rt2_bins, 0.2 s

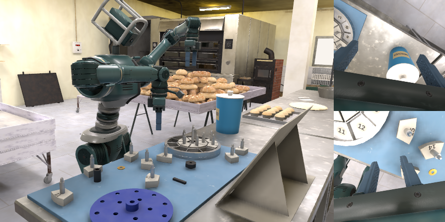R 363 -223 142, 0 0 -100, 39 -92 0, 40. L 356 218 375, 0 0 -100, 0 100 0, 110. Base. Camera 781 -1221 436, -35 91 -21, 93 37 3

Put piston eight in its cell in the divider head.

0 103 102 115 128 127 129 162 128 128 128 128 128 128 0 128 128 128
